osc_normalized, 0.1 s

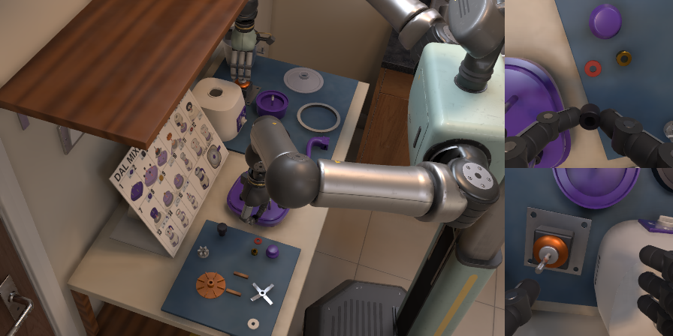R 593 -467 171, -1 -1 -100, 0 100 -1, 81, tips 0 -50 145, 23 49 146, 0 49 146, -23 49 146. L 480 77 104, 0 0 -100, 54 84 0, 12, tips 0 17 144, 23 -78 145, 0 -13 146, -23 -77 145. Base. Camera 427 989 1291, 5 -67 -74, -99 -13 5

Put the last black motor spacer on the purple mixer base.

[0.001, -0.002, -0.001, 0.000, 0.000, 0.000, -0.30, 0.000, 0.000, 0.000, 0.000, 0.000, 0.000, 0.000, 0.000, 0.000, 0.000, 0.000, 0.000, -0.054, -0.141, 0.017, -0.001, 0.003, -0.186, 1.00, 0.000, 0.000, 0.000, 0.000, 0.000, 0.000, 0.000, 0.000, 0.000, 0.000, 0.000, 0.000, 0.000, 0.000, 0.000]
